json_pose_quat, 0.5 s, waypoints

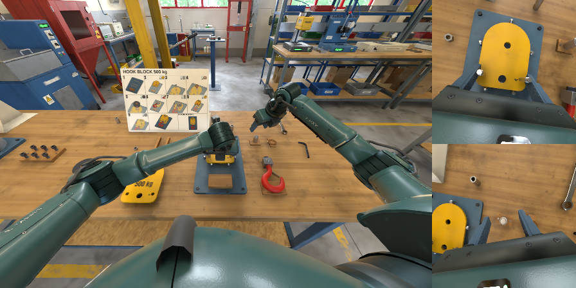R 579 -303 948, 42 8 -91, 19 -98 1, 60. L 493 -108 911, 50 -11 -86, -23 -97 -1, 95. Base. Head -11 44. Camera 109 -15 1337, 71 -14 -69, -19 -98 0
{"right": {"position": [0.579, -0.303, 0.948], "rotation": [0.018, -0.972, -0.095, -0.216], "gripper": 0.060}, "left": {"position": [0.493, -0.108, 0.911], "rotation": [0.028, 0.958, -0.114, 0.262], "gripper": 0.095}, "base": [0.000, 0.000, 0.000], "head": [-0.194, 0.762]}

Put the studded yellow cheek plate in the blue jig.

{"right": {"position": [0.579, -0.304, 0.947], "rotation": [0.019, -0.972, -0.095, -0.215]}, "left": {"position": [0.493, -0.109, 0.913], "rotation": [0.025, 0.958, -0.115, 0.261], "gripper": 0.082}}
